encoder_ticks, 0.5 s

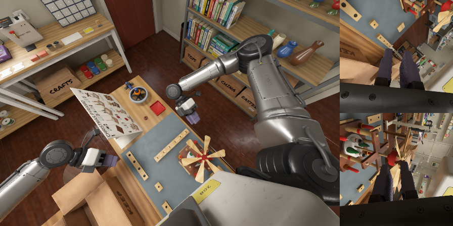R joints 85 46 -118 112 132 -98 131, 282 -235 303, -91 -7 -41, -37 -28 88, 16. L joints 79 56 -96 121 122 -70 19, 334 165 332, -52 -47 -71, -36 -63 69, 16. Torso joints 669. Base. Head -35 68. Camera 207 -33 833, 31 -22 -93, -57 -82 0
3016,2569,710,3323,3547,936,3542,16,2944,2685,952,3426,3433,1254,2270,16,669,0,0,2048,1650,2821

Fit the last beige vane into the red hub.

3019,2568,712,3314,3548,927,3536,16,2944,2686,952,3426,3433,1253,2270,16,669,0,0,2048,1650,2821
